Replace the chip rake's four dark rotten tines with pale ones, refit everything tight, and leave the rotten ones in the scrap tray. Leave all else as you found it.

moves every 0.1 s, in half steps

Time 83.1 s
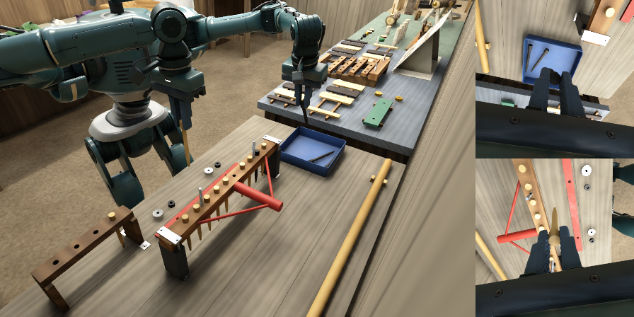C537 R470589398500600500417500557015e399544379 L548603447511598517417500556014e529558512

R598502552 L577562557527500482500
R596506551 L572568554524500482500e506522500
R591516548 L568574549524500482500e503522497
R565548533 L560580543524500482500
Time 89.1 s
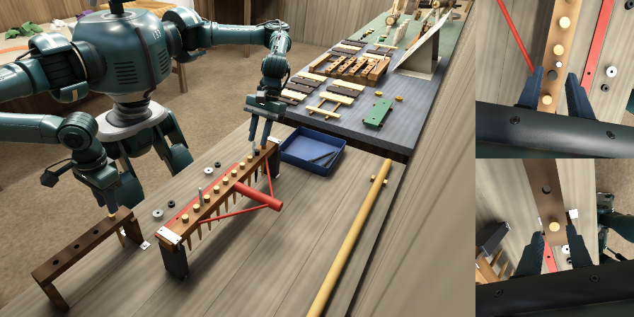C537 R420634378500600500417500556031e346569374 L513626434479593469417500556030e533576526

hold
hold
R501520499 L501522501
R501540499e510502496 L501542501
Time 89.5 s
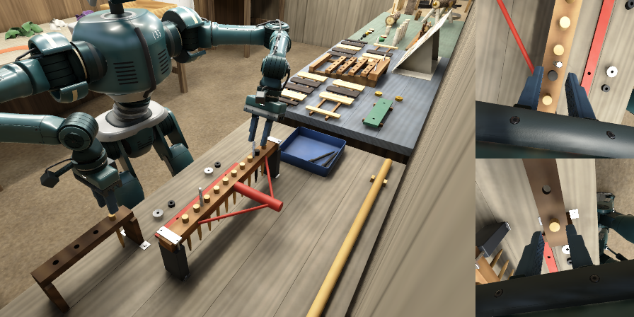C537 R420635378500600500417500556031e346569374 L513628434479593469417500556030e533576526

R500546500 L501548501
R500536500 L501536501
R500522500 L500522500
R500508500 L500508500
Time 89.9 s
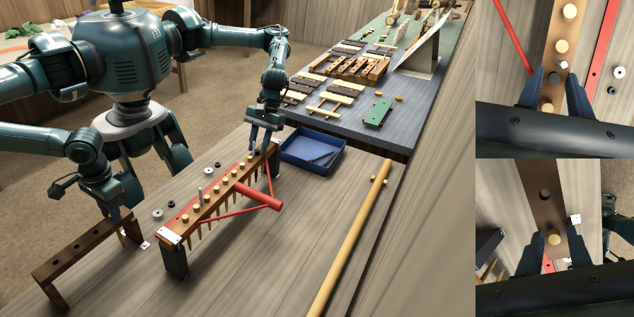C537 R420643378500600500417500556031e347570373 L513636435479593469417500556030e533580526

hold
R500500500500500500470 L500500500500500500470
hold
hold
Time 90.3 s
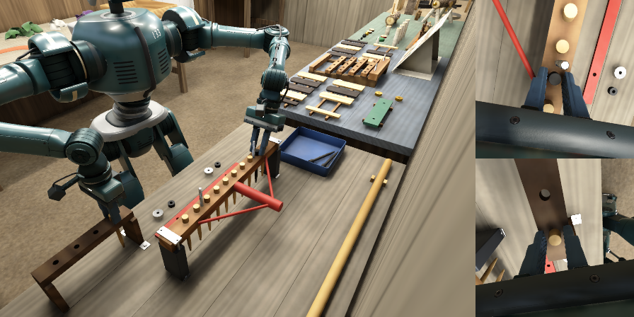C537 R420644378500600500417500556019e348570373 L513636435479593469417500556016e533580526

hold
hold
hold
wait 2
R500476500 L500476500
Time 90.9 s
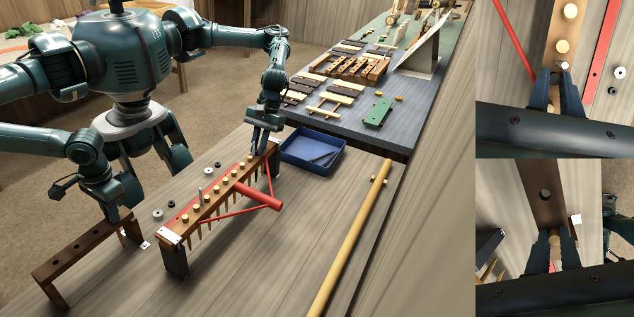C537 R420643378500600500417500556015e348570373 L513636435479593469417500556014e533580526

R500448500 L500448500
R500420500 L501418501
R499402501e496490504 L501400501e500454500
R500392503e494470505 L500390500e499448496
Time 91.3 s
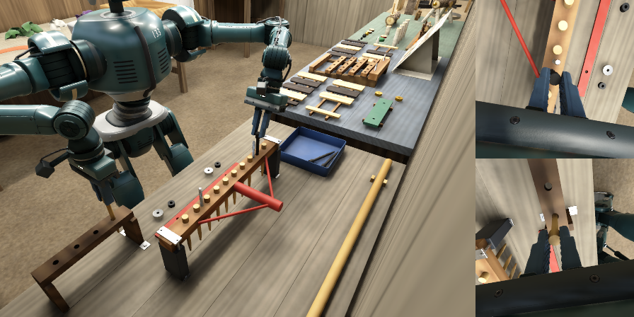C537 R420625378500600500417500556015e345568374 L514617435479593469417500556014e533573526

R499392501e500462506 L500388500e498452491
R503390500e504464504 L501390499e496456490
R508392506e514464501 L507390502e495454488
R522396515e531458496 L525400513507500496500e492454488
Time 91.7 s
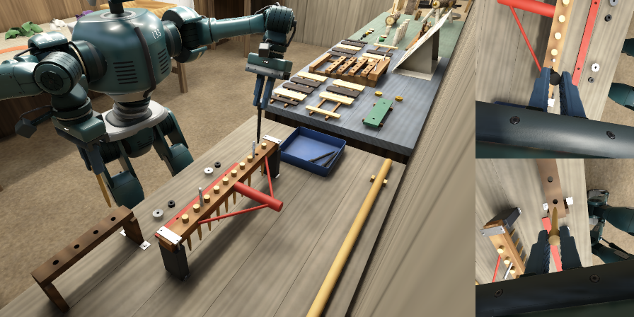C537 R421602378500600500417500556015e346560375 L514594435479593470417500556014e532563525

R538404525e548452494 L548416524512500492500e492456491
R560422537e567446494 L577456538519500486500
R577444547e582446496 L595500549525500483500
R588468553e591454500 L600530553527498482500
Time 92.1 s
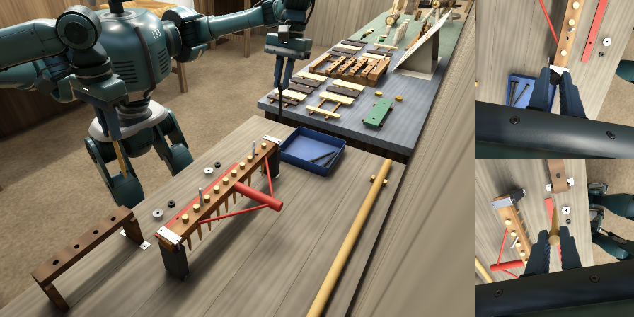C537 R435587387499600500417500556015e360549374 L531587444489598484417500556014e531557524

R594482558501500499500e595460504 L600544553528500480500
R593494559 L593554551528500480500
R593498559 L589560549528500480500
R593502559 L587566546527500479500
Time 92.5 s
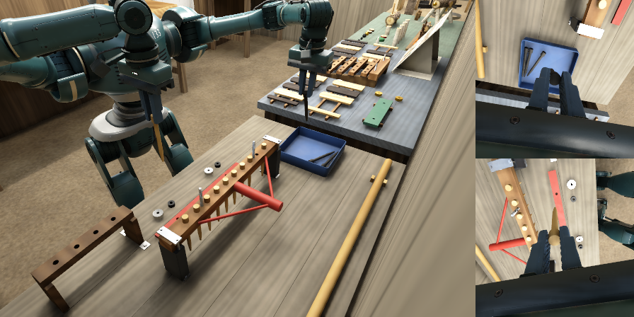C537 R454585399499600500417499556015e381541376 L551599455502600504417500556014e531559524

R593502559 L584570543527500479500
R594500561e597480537 L577578541528500480500
R593500559 L570582539528500480500
R592500558 L559588533528500480500e500520479
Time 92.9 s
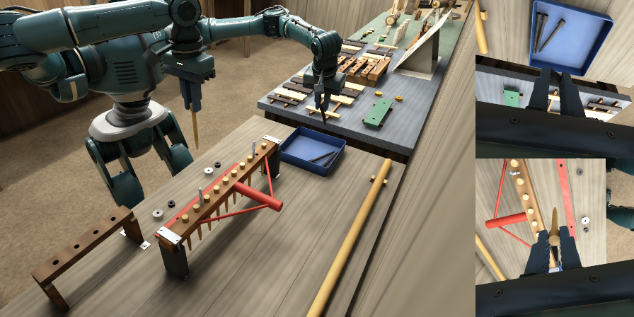C537 R474586412499600500417499556015e403538383 L567616463516596525417500556014e532564521

R592500558 L550592526525500480500
R592500558 L537598521525502480500
R593500559 L525600516527502482500
R594500558 L512582508518500487500
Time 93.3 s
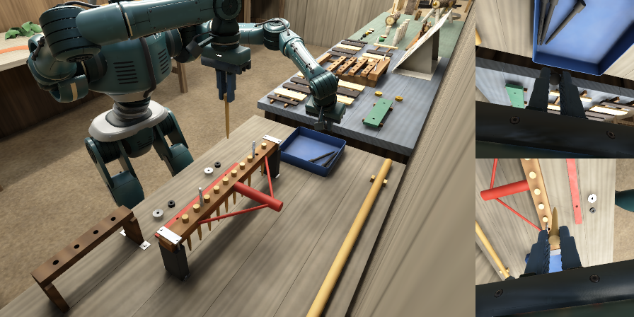C537 R494586425499600500417499556015e422538396 L574636467529586542418500557014e531571514

R593502556 L504558502507500493500
R587516556 L501530501
R576536550
R549566528 L500500500
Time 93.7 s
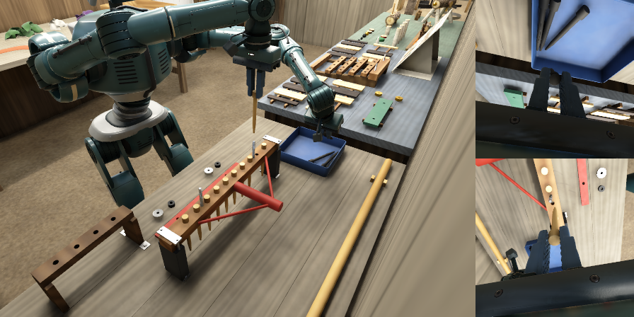C537 R511591436499600500417499556015e439544414 L574642468530585543418500557014e531575511

R519588507
R503580497
R500554497 L499500499
R499528499
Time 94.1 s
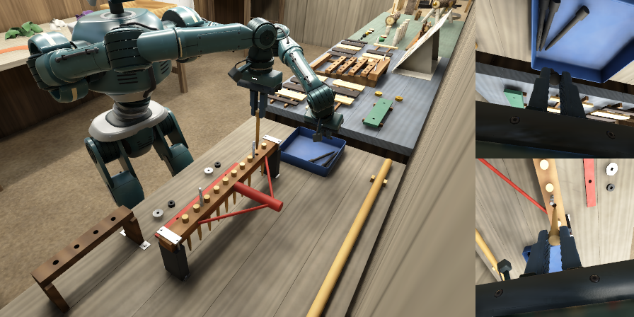C537 R513605436500600500417500556015e441551413 L574642468530585543418500557014e531575512

hold
hold
R500500500
R500502500 L500504500
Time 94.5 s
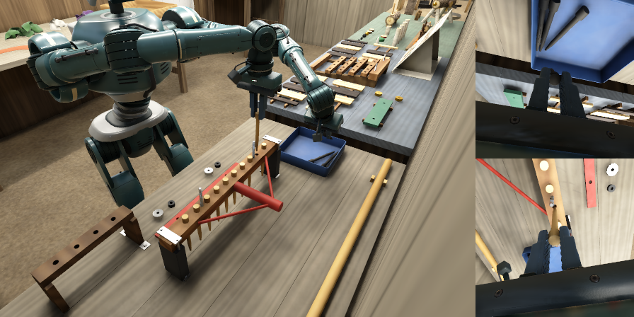C537 R512606436500600500417500556015e441552412 L574642468530585543418500557014e531575512

R503514500 L500522500
R504526499e500506500 L499542499
R501536499 L497560497
R499544499 L498566494
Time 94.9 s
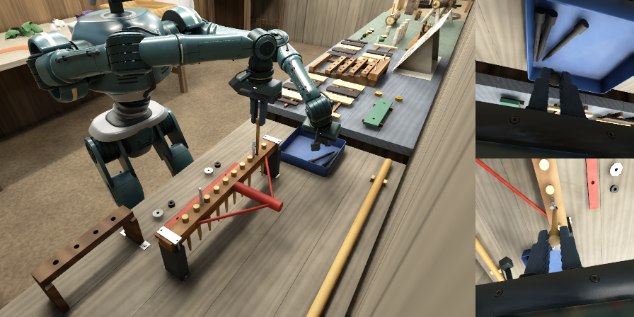C537 R513612436500600500417500556015e442553412 L573652467530585543417500556014e530579510

R500564500 L495556491
R501584499 L492542488
R500596500 L492536488
R500590500 L494532490e492512485
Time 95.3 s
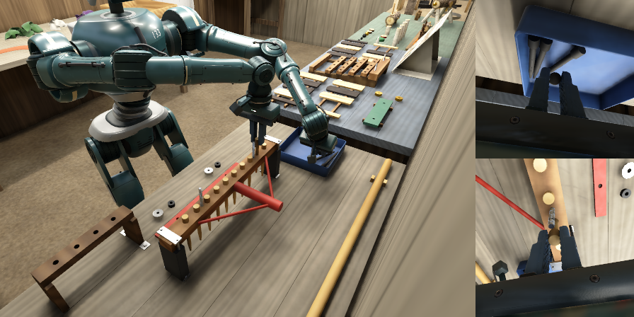C537 R513630436500600500417500556015e443561411 L572661465530585544417500556014e529585506

R500568500 L498518494e496504487
R500544500
R500522500 L500500500
hold
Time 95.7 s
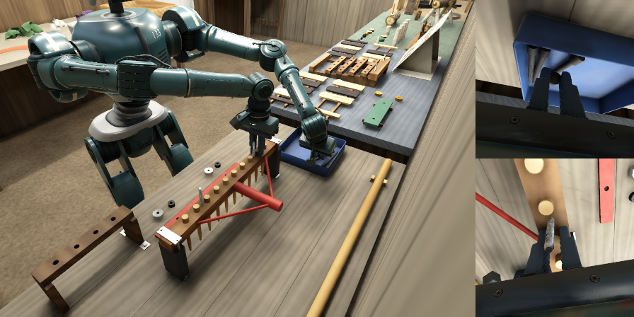C537 R513638436500600500417500556015e444567411 L572663465530585543417500557014e528586504

hold
R500500500500500500513 L500500500500500500513
hold
R500498500
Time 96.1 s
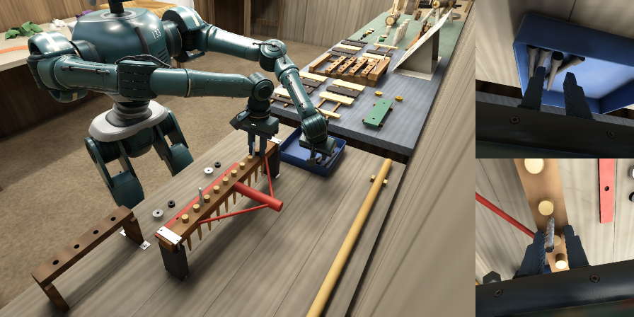C537 R513638436500600500417500556028e444567411 L572663465530585543418500557027e528586504

hold
hold
hold
R500496500 L500496500
